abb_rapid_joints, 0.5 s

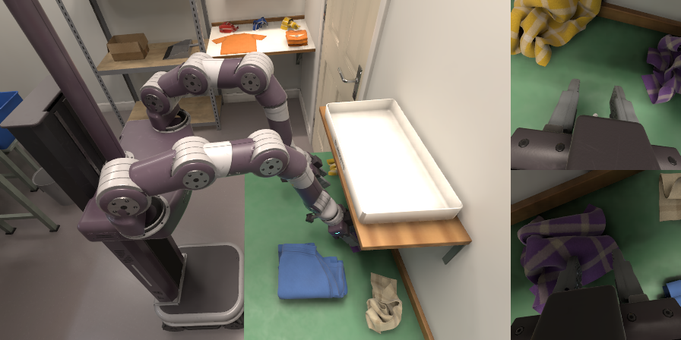R joints -13 80 4 72 54 -18 -34, 647 -114 799, 60 -12 -79, -19 -98 0, 42. L joints -15 63 11 96 22 -30 -6, 582 95 853, 65 2 -76, 4 -100 0, 41. Torso joints 775. Base. Camera 372 -583 1653, -4 68 -73, 100 -2 -7
T_ROB_R: MoveAbsJ [-12.6,79.9,3.7,71.6,54.2,-17.6,-33.7], vmax, fine, tool0;
T_ROB_R: g_MoveTo 41.6;
T_ROB_L: MoveAbsJ [-14.8,62.6,10.9,95.6,22.2,-30.0,-6.1], vmax, fine, tool0;
T_ROB_L: g_MoveTo 41.4;
Set_torso [775.1];
Set_base [0.0,0.0,0.0];

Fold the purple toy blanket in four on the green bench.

T_ROB_R: MoveAbsJ [-11.3,84.9,2.5,66.4,53.4,-15.8,-35.4], vmax, fine, tool0;
Set_base [0.0,0.1,0.0];
